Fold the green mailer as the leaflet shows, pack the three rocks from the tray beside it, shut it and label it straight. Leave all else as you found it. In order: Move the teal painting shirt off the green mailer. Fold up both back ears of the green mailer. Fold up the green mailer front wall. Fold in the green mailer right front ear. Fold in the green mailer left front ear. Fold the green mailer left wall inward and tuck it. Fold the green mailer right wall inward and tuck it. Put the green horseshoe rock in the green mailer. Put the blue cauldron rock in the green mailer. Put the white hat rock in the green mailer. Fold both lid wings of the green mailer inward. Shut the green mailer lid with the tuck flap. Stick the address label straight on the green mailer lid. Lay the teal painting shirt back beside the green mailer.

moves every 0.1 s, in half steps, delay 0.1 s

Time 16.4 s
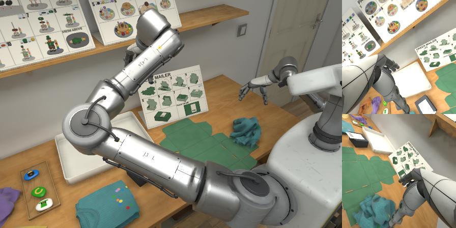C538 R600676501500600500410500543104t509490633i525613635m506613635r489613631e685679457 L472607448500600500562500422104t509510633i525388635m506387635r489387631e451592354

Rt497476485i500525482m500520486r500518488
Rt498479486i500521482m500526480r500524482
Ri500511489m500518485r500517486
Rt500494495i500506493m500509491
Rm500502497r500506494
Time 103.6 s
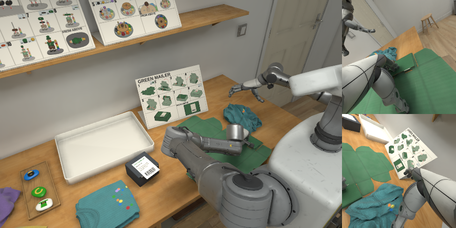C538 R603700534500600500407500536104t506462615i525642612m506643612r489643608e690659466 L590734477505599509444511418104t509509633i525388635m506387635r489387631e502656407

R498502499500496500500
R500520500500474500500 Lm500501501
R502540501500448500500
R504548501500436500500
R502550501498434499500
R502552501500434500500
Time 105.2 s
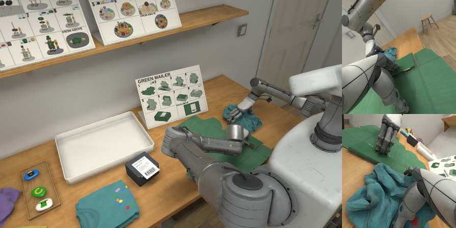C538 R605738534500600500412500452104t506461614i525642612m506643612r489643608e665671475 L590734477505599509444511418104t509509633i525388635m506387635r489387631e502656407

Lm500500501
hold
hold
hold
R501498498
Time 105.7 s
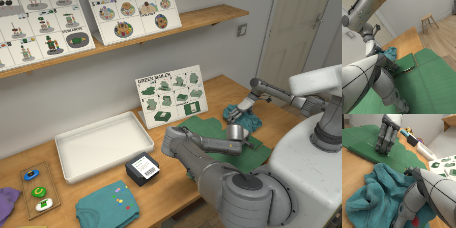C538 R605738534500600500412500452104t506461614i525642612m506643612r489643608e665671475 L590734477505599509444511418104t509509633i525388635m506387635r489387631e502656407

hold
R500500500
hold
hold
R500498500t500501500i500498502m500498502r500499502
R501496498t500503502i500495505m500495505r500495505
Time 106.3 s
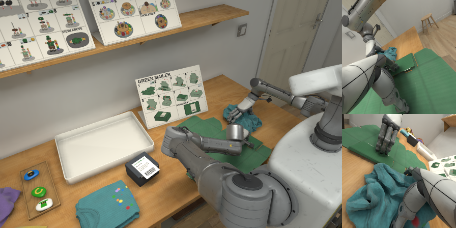C538 R605738534500600500412500452104t506461614i525642612m506643612r489643608e665671475 L590734477505599509444511418104t509509633i525388635m506387636r489387631e502656407

R499494498t500504503i500495505
R498496499t501506504i500495505m500495505r500495505
R500496500i500495505m500495505r500495505
R500496500t500504505i500494505m500495505r500495504
Rt500504506i500494505m500495505r500494505
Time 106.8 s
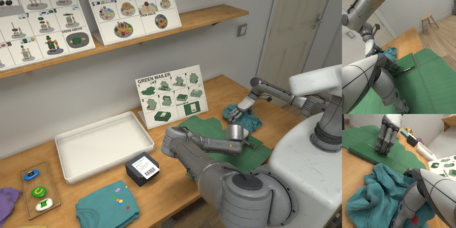C538 R605737534500600500412500452104t506466618i524636619m506636619r489637615e666671475 L590734477505599509444511418104t509509633i525388635m506388636r489387631e502656407

R498496499t500504505i500494504m500494504r500495504
R499496498t501506503i500494504m500494504r500495504
R499496498t501505502i500495504m500494504r500495504
R500496500i500496503m500495504r499495504
R500496500i500496503m500495503r499495504
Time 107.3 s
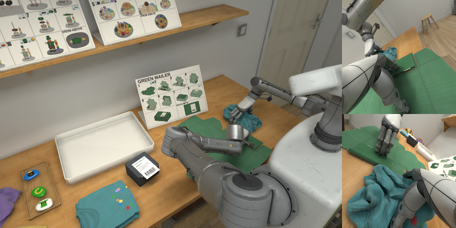C538 R605736534500600500412500452104t507472624i524626626m506628626r489629621e666670475 L590734477505599509444511418104t509509633i525388635m506388636r489387631e502656407

R498496499i500495503m500495503r500495504
R499496498t501503500i501495503m500495503r500494504 Lm500499499
Rt501505501i501495503m500496503r500494504
R500496500t501505502i500496503m500495503r500493503
R500496500t501505503i500496503m500495503r500494503
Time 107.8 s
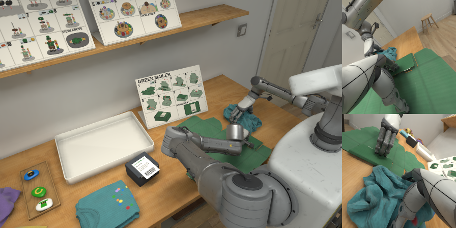C538 R605735534500600500412500452104t507478627i525619631m506620631r489621628e666670475 L590734477505599509444511418104t509509633i525388635m506387635r489387631e502656407

R500496500t501505503i500495503m500495503r500494503
R501496498t500502501i500493503m500495503r500495502 Lm500500501
R500496500t500504502i500493502m500495502r500495501
R500498500t501506503i500494501m500494500r500495500
R498498499i500495500m500495500r500495500
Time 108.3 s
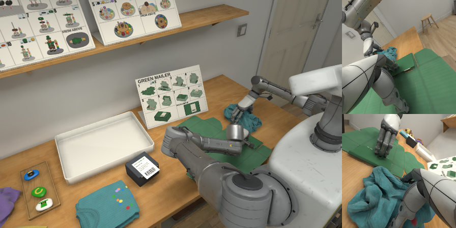C538 R605734534500600500412500452104t508483629i525611635m506613635r489612631e667670475 L590734477505599509444511418104t509509633i525388635m506387635r489387631e502656407

Rt501506503i500495500m500495500r500495500
Rt501506502i500495500m500494500r500494500
R500498500i500495500r500494500
Rt501505501i500495500m500495500r500494500
Rt501506501i500495500m500495500r500494500
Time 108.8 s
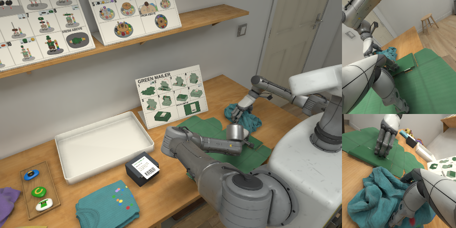C538 R605734534500600500412500452097t509491633i525603635m506604635r489604631e667669475 L590734477505599509444511418104t509509633i525388635m506387635r489387631e502656407

Rt501507501i500495500m500495500r500494500
Rt501506500i500495500m501495500r500494500
Rt501505500i500495500m501495500r500494500
Rt501505500i500495500m500495500r500494500
Rt501506500i500495500m500495500r500495500
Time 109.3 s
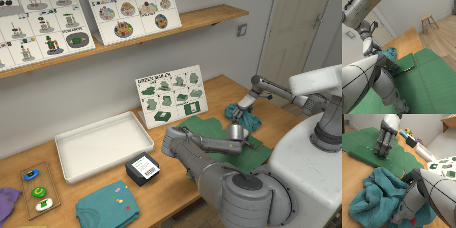C538 R605733534500600500412500452082t510498633i525595635m507597635r489595631e667669475 L590734477505599509444511418104t509509633i525388635m506387635r489387631e502656407

Rt501506500i500495500m500495500r500495500
R499498498t501506500i500495500m500495500r500495500
Rt501507500i500495500m500495500r500495500
Rt501507500i500495500m500495500r500495500
R500500500t501507500i500495500m500495500r500495500
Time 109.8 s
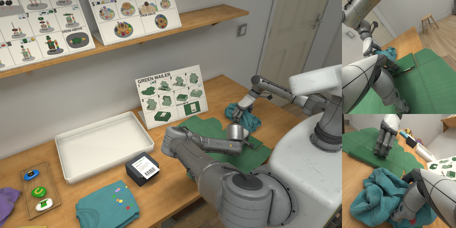C538 R605733534500600500412500452067t511505633i525588635m507589635r489588631e667669475 L590734477505599509444511418104t509509633i525388635m506387635r489387631e502656407

Rt501507500i500495500m500495500r500495500
Rt501506500i500495500m500495500r500495500
Rt501506500i500495500m500495500r500495500
Rt501506500i500495500m500495500r499495500
Ri500495500m500495500r499495500
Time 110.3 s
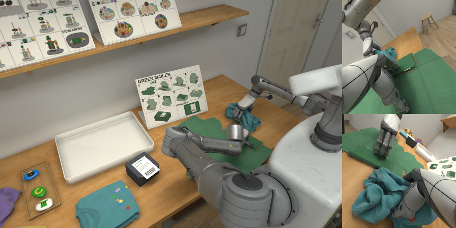C538 R605733534500600500412500452052t512513633i525581635m506581635r489581631e667669475 L590734477505599509444511418104t509509633i525388635m506387635r489387631e502656407

Rt501506501i500495500m500495500r500495500
Ri500495500m500495500r500495500
Rt501506500i500495500m500495500r500495500
Rt501506500i500495500m500495500r500495500
Rt501507500i500494500m500495500r500495500
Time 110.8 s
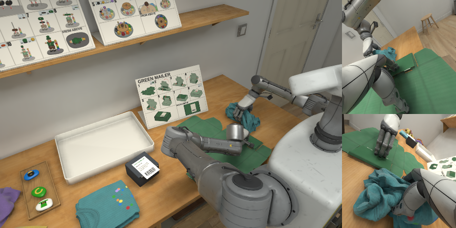C538 R605733534500600500412500452040t513518634i525574636m506574635r489574631e667669475 L590734477505599509444511418104t509509633i525388635m506387635r489387631e502656407

Ri500494500m500495500r500494500
Rt501507500i500494500m500495500r500494500
Rt501508500i500493500m500495500r500494500
Rt501508500i500493500m500495500r500493499 Lm500499499
Rt501503499i500492499m500494499r500493499
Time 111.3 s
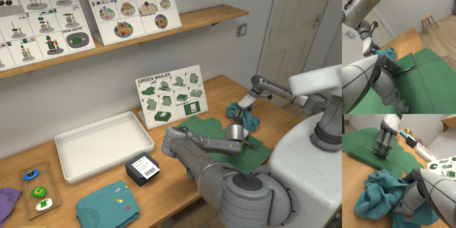C538 R605733534500600500412500452028t514523635i525567636m506567636r489568632e667669475 L590734477505599509444511418104t509509633i525388635m506387635r489387631e502656407

Ri500491499m500494500r500493499
R500488500i500491499m500494500r500494500
R500466500i499492499m500494499r500494500 Lm500500501
R501448502500502500500i499492498m500493499r500493499
R502442507500506500500i499493498m500494499r500493499
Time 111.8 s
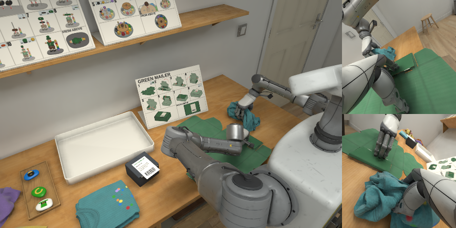C538 R605730534500600500412500452022t514521635i526558636m507560636r489560632e668668475 L590734477505599509444511418104t509509633i525388635m506387635r489387631e502656407

R504442514500510500500m500494500r500493499
R507446519500512500500t501507499i499497499m500496499
R509448519500514500500t502519497i498493498m499497498
R511446520500514500500t503530493i497488495m499494496
R508458515500512500500t504537489i496483492m499492495
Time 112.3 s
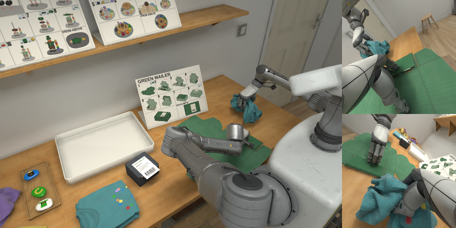C538 R606717537500600501409501459020t513519635i525554636m507555636r488554632e672662477 L590734477505599509444511418104t509509633i525388635m506387635r489387631e502656407

R504480507t504536489i495483492m500491495r501494497
Rt504535490m500491496
R498500499t504534490i498483492m499490496
Rt504535489i495483492m498489495r500494497 Lm501500500
Rt504536489
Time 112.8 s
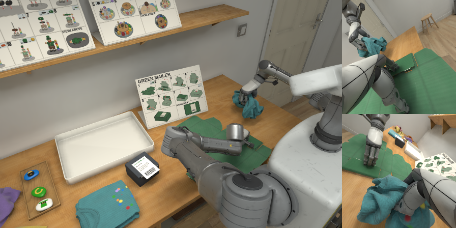C538 R608710540500600501406500465014t514524634i525553635m507555636r489555632e673659477 L590734477505599509444511418104t509509633i525388635m506387635r489387631e502656407

Rt504536489m499489495
Rt504536489 Lm500501500
Rt504537489m500488495
R500498506499506502500t504537488m500488494 L495524496513500489500
R504500537501528513500t504538488 L492518491526496480500
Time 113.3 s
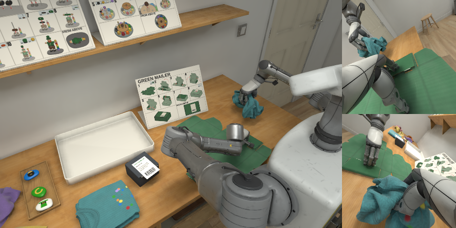C538 R608710540500600501406501465013t514524635i527552635m506554637r489554632e673659477 L590734477505599509444511418104t509509633i525388635m507387635r489387631e502656407

R507502569502552521500t505538489 L485510485539492474500
R508502581504562524500t505538488 L482508484546482469500
R508500581504564524500t505537488 L480510488548472470500
R510502582505566524500t505537488 L478516496540456478500t500499501e553680357
R512508582505566524500t505537488 L478520504530442484500e585650385
